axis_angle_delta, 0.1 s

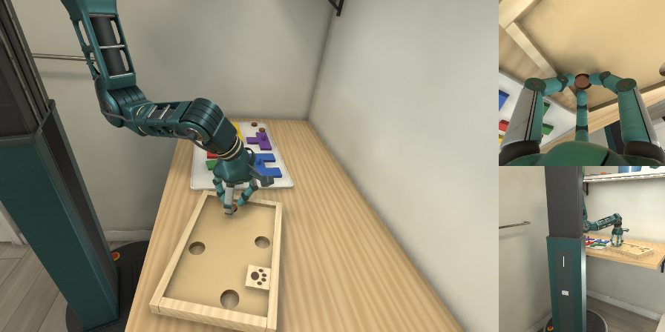R 319 -278 898, 0 0 -100, -100 4 0, 28, tips 0 -22 152, 19 11 152, -20 11 153. Base. Camera 142 -694 1319, 38 74 -56, 91 -41 9

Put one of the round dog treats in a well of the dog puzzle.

position: 0.0 0.0 0.0; gripper: 3.0; thumb: 0.0 0.0 0.0; index: 0.1 0.0 0.0; middle: -0.2 0.1 0.0
base: 0.0 0.0 0.0
